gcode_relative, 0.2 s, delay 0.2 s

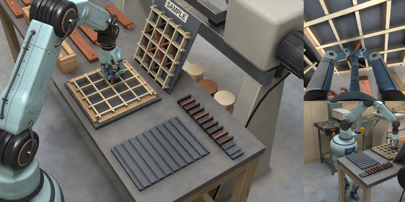R 436 289 56, 2 -2 -100, -70 71 -3, 0, tips 0 -11 146, 5 5 145, -5 5 146. Base. Camera -65 -781 1092, 38 59 -71, 84 -55 -1

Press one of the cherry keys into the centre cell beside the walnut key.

G91 G1 X-0.1 Y0.1 Z-4.7 A0.0 B0.0 C0.0 S32.1
